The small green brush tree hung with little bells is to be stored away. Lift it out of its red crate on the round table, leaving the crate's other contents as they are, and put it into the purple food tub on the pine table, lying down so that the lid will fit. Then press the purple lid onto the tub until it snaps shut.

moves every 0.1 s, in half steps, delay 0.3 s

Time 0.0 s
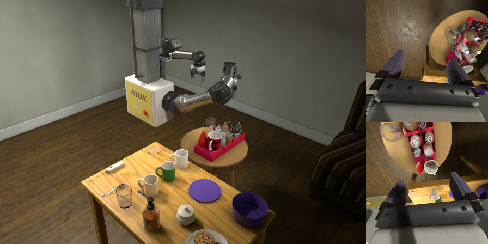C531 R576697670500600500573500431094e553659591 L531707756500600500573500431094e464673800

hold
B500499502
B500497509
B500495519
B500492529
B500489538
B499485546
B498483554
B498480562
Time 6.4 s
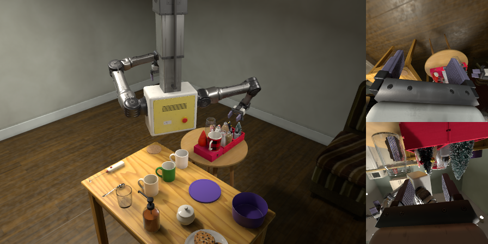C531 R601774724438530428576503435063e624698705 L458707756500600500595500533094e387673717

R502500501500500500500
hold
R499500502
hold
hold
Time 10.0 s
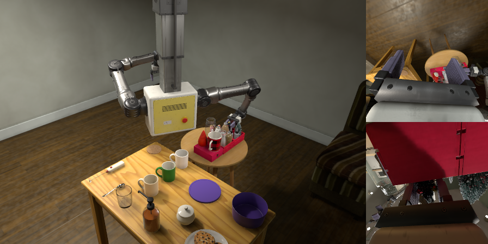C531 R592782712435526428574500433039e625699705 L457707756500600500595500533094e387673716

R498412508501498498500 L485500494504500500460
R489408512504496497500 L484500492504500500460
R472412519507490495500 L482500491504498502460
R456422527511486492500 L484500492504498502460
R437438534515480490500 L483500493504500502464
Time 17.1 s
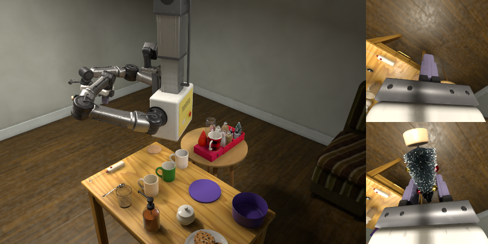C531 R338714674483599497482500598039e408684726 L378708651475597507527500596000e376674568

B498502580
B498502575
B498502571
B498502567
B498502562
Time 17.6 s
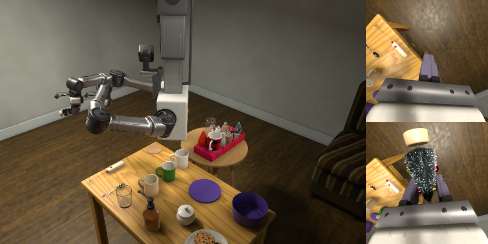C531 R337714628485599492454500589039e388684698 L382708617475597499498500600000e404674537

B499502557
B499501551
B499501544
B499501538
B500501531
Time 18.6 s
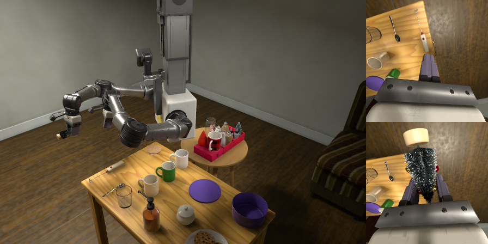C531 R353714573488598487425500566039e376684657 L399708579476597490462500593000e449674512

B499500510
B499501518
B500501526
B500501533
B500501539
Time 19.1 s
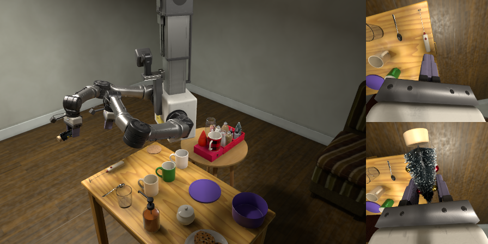C531 R355714569488598487423500564039e376684654 L401708577477597489459500591000e453674511

B499501545
B499502551
B500502557
B500502562
B499502568
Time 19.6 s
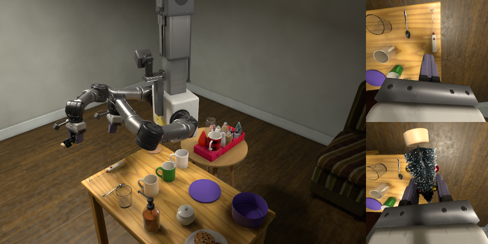C531 R365714553490598486416500554039e375684639 L410708566478597487449500586000e469674507

B499503572
B500503576
B500503580
B500503583
B500504586
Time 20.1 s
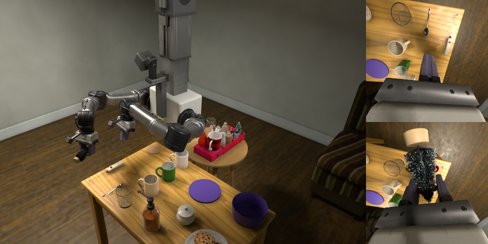C531 R389714526494599484406500534039e380684613 L430708549482597482431500572000e500674505

B500504588
B501504589
B501503590
B501503590
B501504590
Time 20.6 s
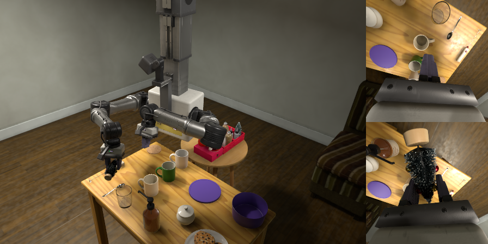C531 R429714500499598483400500505039e394684580 L461708533488597478413500548000e541674512

B502504589
B502503588
B502503586
B501503583
B502503579
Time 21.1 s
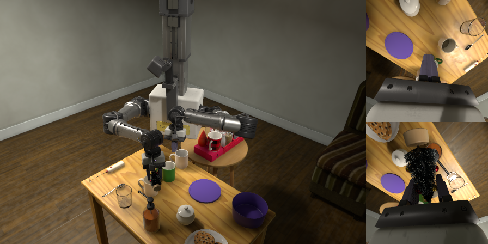C531 R477714485504599483404500473039e419684550 L497708527495597475402500518000e580674533

B502502576
B502502572
B502501568
B502501563
B501501558
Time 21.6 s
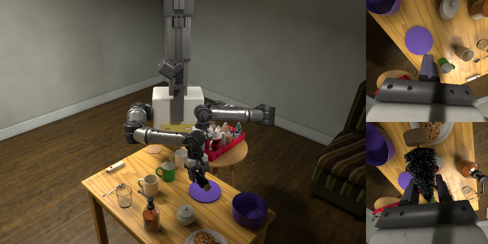C531 R523714486509598485416500446039e449684531 L530708531503597475401500489000e608674561

B501501551
B501501546
B501501539
B501500532
B501500525
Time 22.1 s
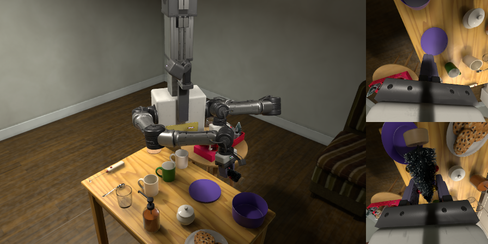C531 R556714495512598487429500429039e473684522 L552708541508597476405500468000e622674586

B501501519
B500501512
hold
hold
hold
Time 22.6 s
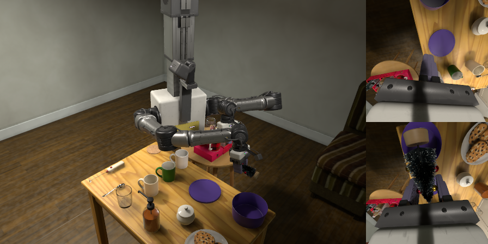C531 R571714502513598489437499422039e486684520 L563708547511597477409500458000e627674600

hold
hold
hold
R500502500
R504514497
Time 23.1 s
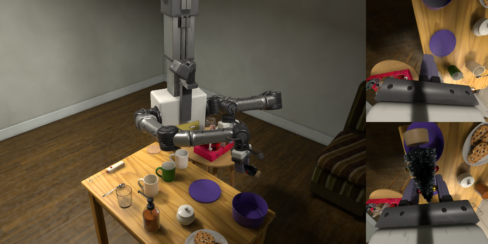C531 R572714502513598489438500421039e487684520 L563708548511597477410500457000e627674601

R506532497
R513560493
R518582491500498500500
R522598489
R524604490500498500500e520556501
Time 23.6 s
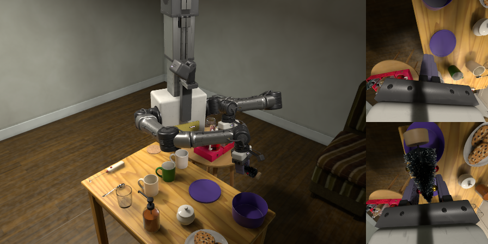C531 R573717502514598489438500421039e488686520 L564708548511597477410500457000e627674601

R524606488e524554506
R523604487500498500500e525554509
R519602490e522556509
R513598493e516554508
R507596495e514552508
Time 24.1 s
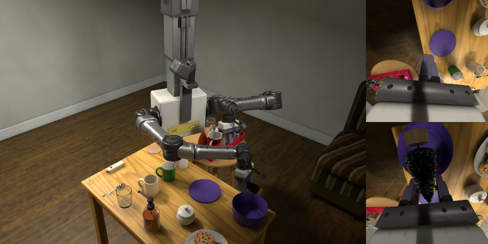C531 R579741499513599489439500421039e492699520 L563708548511597477410500457000e627674601

R504590500
R502582501
R500570500
R500554500
R500538500
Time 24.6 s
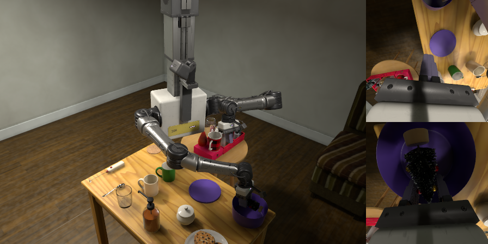C531 R582766498513599490440500420039e497713522 L563708548511597477410500457000e627673601

R500524500
R499514497
R500506500
hold
hold
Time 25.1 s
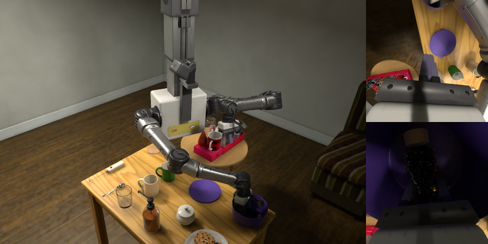C531 R582779498514599490440500420039e498721524 L564708548511597477410500457000e627674601

hold
R500500500500500500522
hold
hold
hold
hold
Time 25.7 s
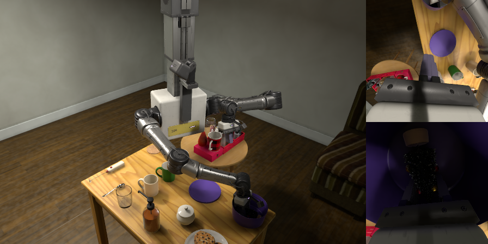C531 R582780498514598489440500420039e498721524 L564708548511597477410500457000e627674601

hold
hold
hold
hold
hold
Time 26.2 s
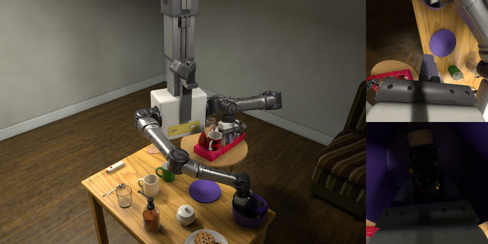C531 R582780498514598489440500420061e498721524 L564708548511597477410500457000e627674601

R500490500500500500497 L500510500
R500476500 L500524500
R500452500 L498548499
R498432499e490460490 L495568497
R487422502500502500500e475448482 L493588496
R473424508500504500497 L493598496500498500500
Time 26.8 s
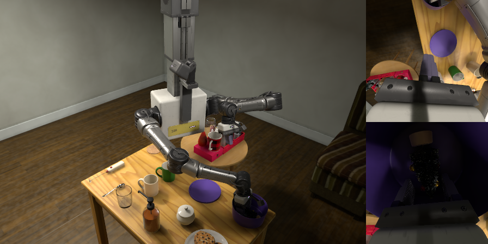C531 R582777498514598489440500420061e497720524 L564711548511597477410500457000e628675601

R450440517500508500500 L493604496
R432460525498512499497 L490604497
R414482529499516497500 L492604498e499554481
R405494533499518497497 L492602498e498554483
R401506533498520499500 L495602497499498502500e495558484
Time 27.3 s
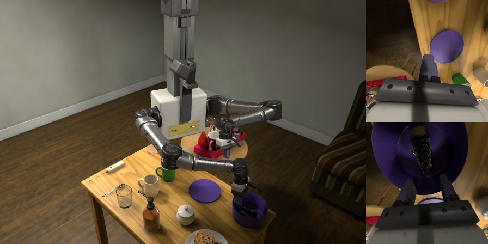C531 R575759500514598488436499423052e490709518 L562735547512597477410500456000e629686596

R400510535498520499497 L495598497e494558486
R400512535498518499500e407496483 L496584498
R402514536498518499497e409492488 L496566498
R403514534498518499500 L497540496498500499500
R403522534498520499497 L500526500
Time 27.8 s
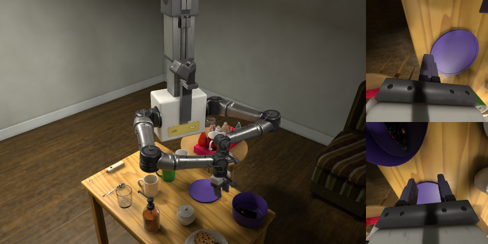C531 R551759508514598484425500434046e466707510 L560761546511597477411500455000e628701592

R403522534499520497500 L500506500
R405528533499518497497
R416530530498516499500
R431528524498512499497
R452524518498510499500
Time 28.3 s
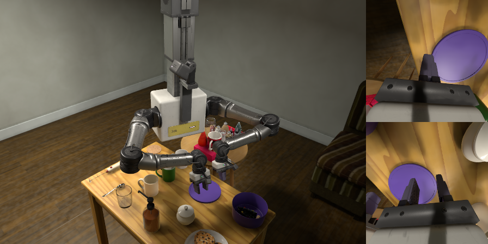C531 R526763517513597479415500447037e443707508 L560769546511597477411500455000e627707590

R470518509
R488510505
hold
hold
R500500500502500501497
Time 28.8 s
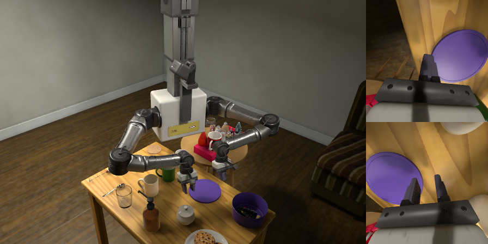C531 R512769522512596477411500455034e429711510 L560769546511597477411500455000e627707590

hold
hold
R501504498498500499466 L500504500
R501508498 L500510500
R502514501 L500516500
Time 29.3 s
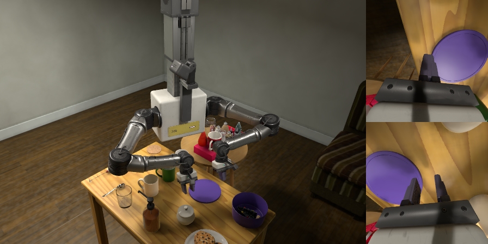C531 R512769522512597477411500455034e429711510 L560769546512597477411500455000e627707590

R502518501e509506500 L502518501
R502520501e509506500 L502520501
R502520501e504508500 L500520500
R502522501e504510500 L500520500
R502522501 L500520500
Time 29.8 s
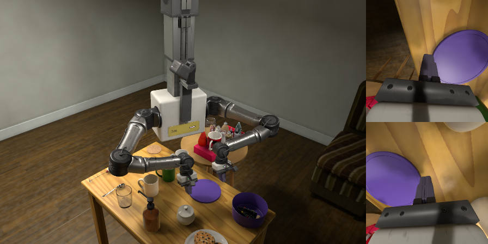C531 R512772522512597477411500455000e430713510 L560772546512597477411500455000e627708590

R502522501 L500524500
R502522501 L498524499
R504522502 L495522497
R507520504 L493518496
R511512506 L491510495
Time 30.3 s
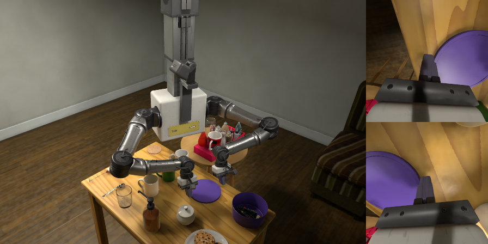C531 R513777522512597477411500455000e431715510 L560778546512597477411500455000e627712590

R512504507 L488504496
R511500506 L489500494
R511500506 L487500495
R511500506
hold
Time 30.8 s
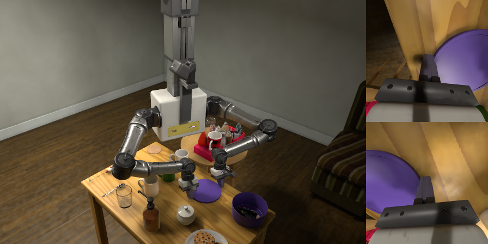C531 R514781523511597477411499455000e433718510 L559781545512597477411501455000e625714588

hold
R510492503 L490492497
R509482500 L495484497
R514468496 L499468493
R520454492 L505454487
R528442485 L514440478
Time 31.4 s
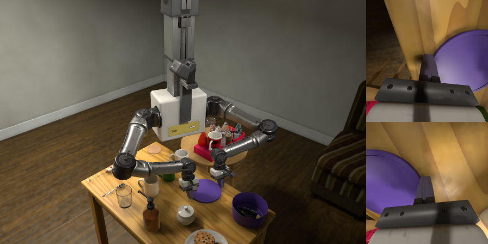C531 R515781523511597476411499455000e434718510 L559780545513597478411502455000e624714588

R536434479 L524434472
R547434471e531460494 L532434465e512452516
R555436466e539456496 L539436460e513458518
R560442459e546468495 L545442454e516464522
R564448457e547476498 L550450452
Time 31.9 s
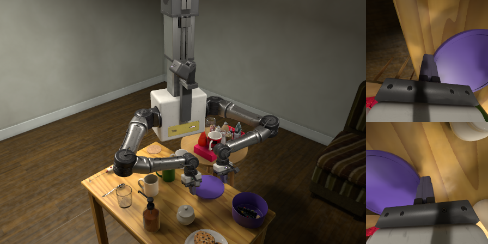C531 R518769520511597476411499455000e436712509 L563769542513597477411501455000e627707590

R567458454e555478500 L554458449
R571462452e561482501 L556462446
R572470450e564488502 L558470442
R572474450 L560472442
R575484449 L560484442
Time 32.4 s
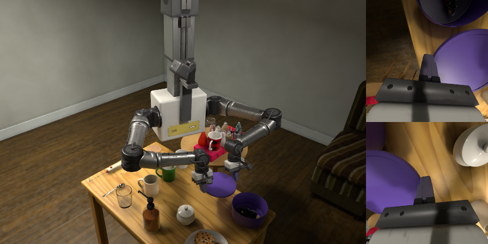C531 R532756509511597477411499455000e446703508 L576756531513597477411501455000e630699595

R575486449 L560486442
R575496449 L560496442
R572504450 L557504444
R567516454 L552516449
R560524459 L545524454e490512485
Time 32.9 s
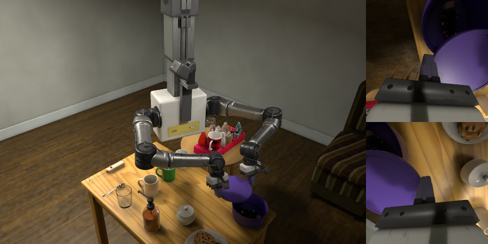C531 R549751495511597477411499455000e462702509 L593751517512597477411501455000e631698596

R547528471 L533528463
R535526480 L521526473
R524522490 L508522484
R515516497 L500516491
hold
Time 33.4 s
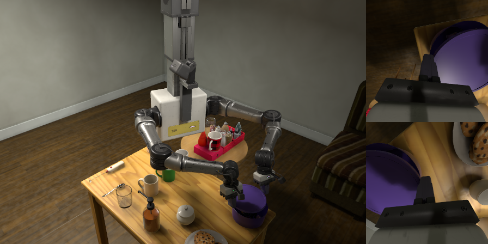C531 R563755483511597477411499455000e479706514 L607755505512597477411501455000e629702593

hold
L493498496
R507498504501500498500
hold
hold
R505502503 L491502495
